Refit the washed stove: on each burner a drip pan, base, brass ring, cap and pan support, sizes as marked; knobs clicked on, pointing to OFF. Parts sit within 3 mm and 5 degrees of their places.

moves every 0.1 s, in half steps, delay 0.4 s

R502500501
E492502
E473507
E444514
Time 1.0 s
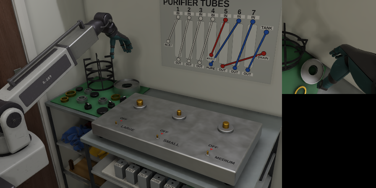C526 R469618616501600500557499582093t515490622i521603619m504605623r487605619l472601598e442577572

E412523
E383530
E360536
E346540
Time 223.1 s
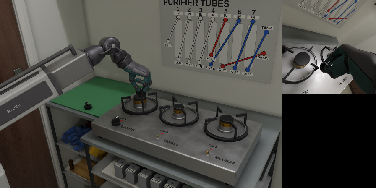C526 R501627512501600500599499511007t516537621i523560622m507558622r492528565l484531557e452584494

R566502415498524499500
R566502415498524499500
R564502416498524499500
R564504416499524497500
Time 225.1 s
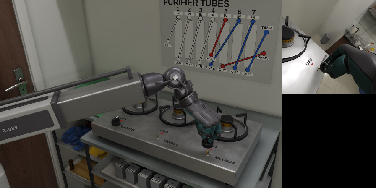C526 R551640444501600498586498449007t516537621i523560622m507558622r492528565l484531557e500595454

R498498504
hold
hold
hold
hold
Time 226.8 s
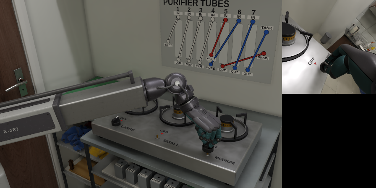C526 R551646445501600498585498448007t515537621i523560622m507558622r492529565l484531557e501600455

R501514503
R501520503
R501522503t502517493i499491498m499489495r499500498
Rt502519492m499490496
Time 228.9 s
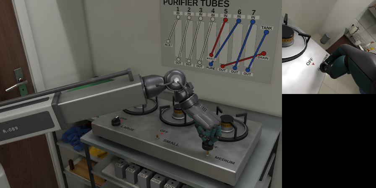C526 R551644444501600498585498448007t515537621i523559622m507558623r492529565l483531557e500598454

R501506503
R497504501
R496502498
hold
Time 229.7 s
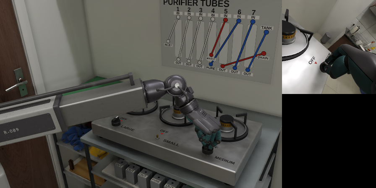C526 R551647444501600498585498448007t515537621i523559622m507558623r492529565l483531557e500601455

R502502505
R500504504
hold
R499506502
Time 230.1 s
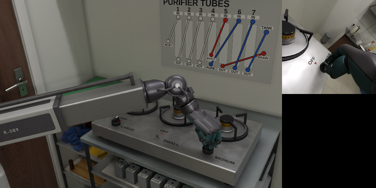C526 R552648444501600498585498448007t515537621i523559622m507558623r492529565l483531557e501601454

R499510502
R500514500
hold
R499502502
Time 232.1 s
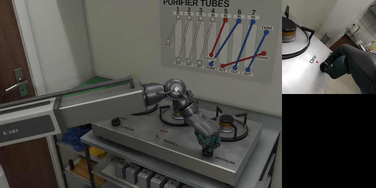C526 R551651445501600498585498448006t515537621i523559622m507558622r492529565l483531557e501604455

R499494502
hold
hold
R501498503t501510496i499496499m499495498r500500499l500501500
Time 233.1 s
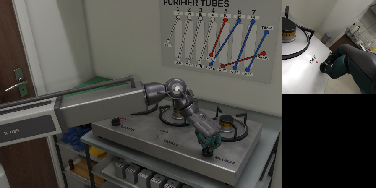C526 R552650445501600498585498448010t515535621i523560622m506559623r492529565l483531557e500603455

R450452534t500492500i500508500m500509500r500500504l499501505
R428464549500504500500t500489500i500510500m500511500r500499506l500500506
R413476560t500488500i500511500m500511500r499502508l500500509
R408488564499504502500t500488500i501511499m500511500l500500505
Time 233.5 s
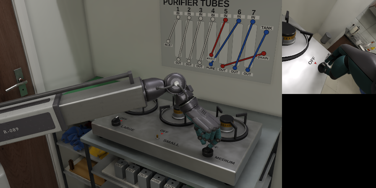C526 R549643446501600498585498447013t515533621i523562623m507561623r492529566l483531557e498597456

R407494566t500489500i501512499m500511500r500502505
R409498567499504502500t500490500i500510499m500510500r500501503l500501502
R409500567l500501505
R410502569502504501500i500503499
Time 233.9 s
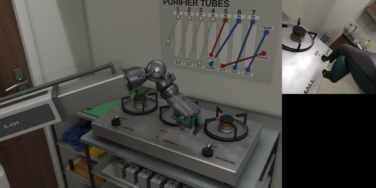C526 R529637459501600498583498445044t515518622i524577624m507577623r491530575l482531566e482593466

R410504569r500501501l500501502
R412506570501504503500l500501502
R414508574501504503500
R415508577501504503500l500500501
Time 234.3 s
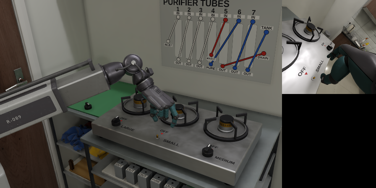C526 R512637472502600498582498443059t515510622i523585623m507585623r491531578l482532569e463593478

R418506576
R419506579501504503500
R420506580
R423506583502504501500
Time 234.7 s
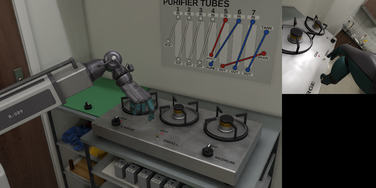C526 R493638487501600499581498441060t515510622i524585623m507585623r491532579l482533570e446594490

R425506584502504501500
R426508585501504503500
R429508589
R431506590501504503500
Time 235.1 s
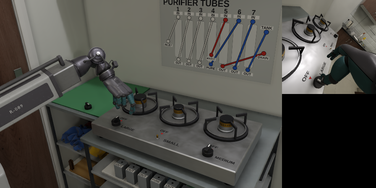C526 R476639504501600499579498439060t515510622i524585623m507585623r491532579l482532570e432595504

R433506591
R434508592502504501500
R435512594
R437514595501504503500
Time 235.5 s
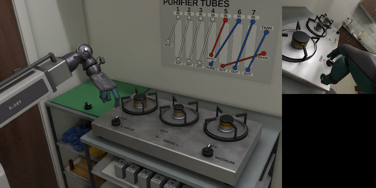C526 R460640522501600499577499436060t515510622i524585623m507585623r491532579l482532570e419596519

R440516595
R442520594501504503500
R442526594
R443534592502502501500
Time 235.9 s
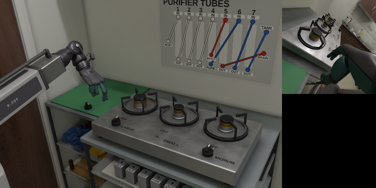C526 R445642542501600499575499434060t515510622i524585623m507585623r491532579l482532570e408597537

R449544586502502501500
R460558569
R471566550502502501500
R486556526
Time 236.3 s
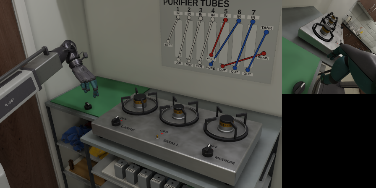C526 R432648562501600500574499433060t515510622i524585623m507585623r491532579l482532570e399601555

R495538509
R503518499
R503506499
hold
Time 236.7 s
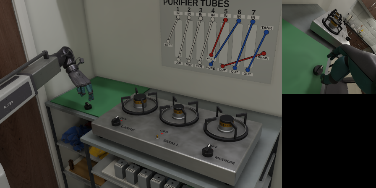C526 R425660573501600500573500432060t515510622i524585623m507585623r491532579l482532570e393612566

R503500499
hold
hold
hold
hold
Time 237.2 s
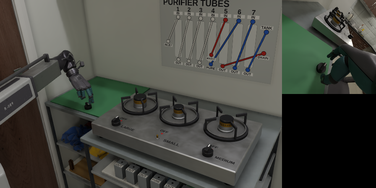C526 R425663573500600500573500432060t515510622i524585623m507585623r491532579l482532570e394614566

hold
R504500497
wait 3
R505510503t500502500i500502499m500497500
R507522504t500505500i500498499m500493500
R505534503t500509500i500495499m500490500
R504538502t500510500i500491500m500489500
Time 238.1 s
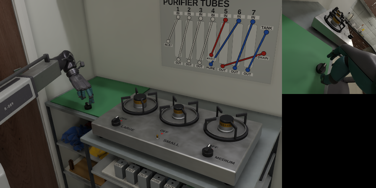C526 R425663573500600500573500432060t515510622i524585623m507585623r491532579l482532570e394614565

R502532501t500508500i500490500m500489500
R503520499i500489500m500495500
Rt500492500i500489500m500495500
Rt500500499i500499500m500497499r500499498
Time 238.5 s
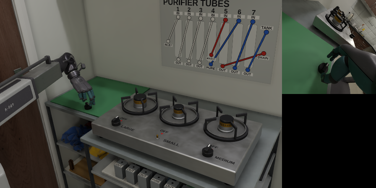C526 R426668574500600500573500432048t515516622i524582623m507577623r491532579l482532570e394619566

Rt501511497i499498499m499492497r500499496l501499497
Rt502524494i499492498m499488495l501499496
Rm499488496r500499496l502499496
Rt501520495i499490499m500484495r500499496l502499496
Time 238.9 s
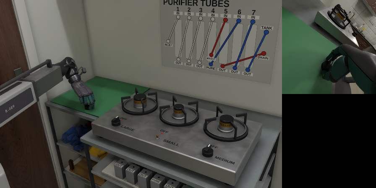C526 R426672574500600500573500432036t515518622i524569623m507569623r491532579l482532570e395622566

R502498501r500499496l501500496
R503482499i499491498r500499496l501499496
R505464496500498500500t501521494r500499496l501499496
R516442484500492500500r500499496l501500496
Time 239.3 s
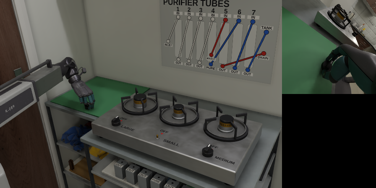C526 R426672574500600500573500432030t516523621i524568622m506567622r492531575l483531566e395622566

R528424470500484500500
R541424454500474500500r500499496
R552432442500468500500r500500496l500500499
R558442436498464499500
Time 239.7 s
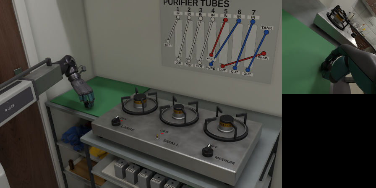C526 R427667573500600500574500433029t516522621i524566622m507566623r492529571l484530561e395615564

R560448432498464499500t500522493r500500496l500500499
R560456432500464500500
R560462432501464498500
R560466432501462498500
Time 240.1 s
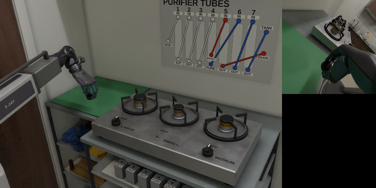C526 R436651562500600500586500449029t516521621i524566622m507566623r492529567l484531558e401603548

R559470434501462498500
R559472434501464498500
R559472434499464497500
R560476432498462499500
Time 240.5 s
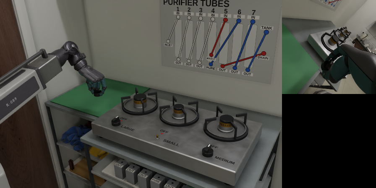C526 R450640546500600500598500478029t515522621i524566622m507566623r492528565l484531556e408596528

R560476432500462500500
R559476434500464500500
R559476434501464498500
R559476434501462498500
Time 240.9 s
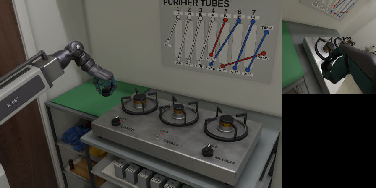C526 R461635533501600500600499502029t515522621i524566622m507566623r492528565l484531556e418591509

R560478432501462498500
R559478434501464498500
R559480434498464499500
R559484434498464499500
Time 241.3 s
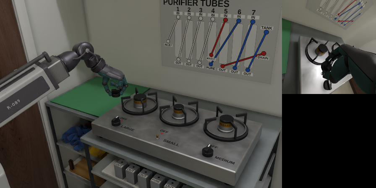C526 R474630518501600501596499529029t515522621i524566622m507566623r492528565l484531556e430587490

R559488434500462500500
R559492434500462500500
R560496435501464498500
R559504434501464498500
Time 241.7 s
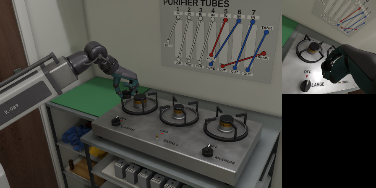C526 R486625503501600501584499555029t515522621i524566622m507566623r492528565l484531556e444583474

R559514434500464500500t502521494m499485494r500501498
R557534437498464499500
R551556444498468499500
R537570461500478500500
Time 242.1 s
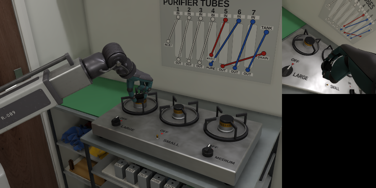C526 R499624489501600502566498575029t515522621i524566622m507566623r492528565l484531556e462582458

R521574477500486500500
R508560493
R503538499
R499518502
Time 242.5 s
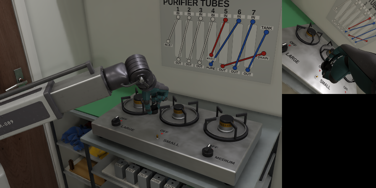C526 R510633475501600502545498589029t516522621i524566622m506566623r492529564l483531556e477591446

hold
hold
hold
hold
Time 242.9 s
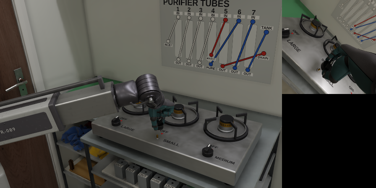C526 R512644473501600502541498591029t516522621i524566622m506566623r492529564l483531556e479599445

hold
R500500504
hold
hold
Rt500522494
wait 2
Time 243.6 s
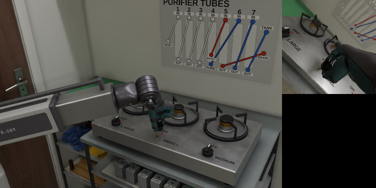C526 R512644474501600502541498591029t516522621i524566622m506566623r492529564l483531556e478599445

hold
hold
hold
R495512502501494498500
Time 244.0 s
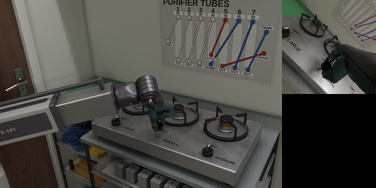C526 R512644474501600502541498591029t515522622i524566622m506566623r492529564l483531556e478599445

R491522500501490498500
R489524499501490498500
R493522501500492496500
R498518504
R502512505500498500500
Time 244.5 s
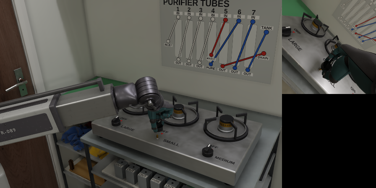C526 R510647473502600503537497593029t515522622i524566622m506566623r492529564l483531556e478601444

R500508504
R497504501
hold
R498500499
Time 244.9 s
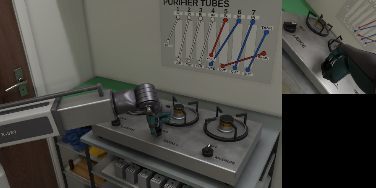C526 R510650474503600503534496594029t515522622i524566622m506566623r492529564l483531556e477604444

R501502498
R504502500
hold
R503502504
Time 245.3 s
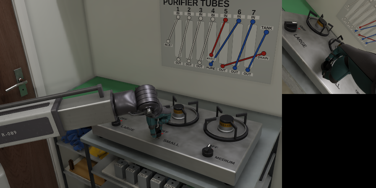C526 R509651473503600503534496594029t515522622i524566622m506566623r492529564l483531556e477605444

R502502505
R499502506
R498502504
R499504502
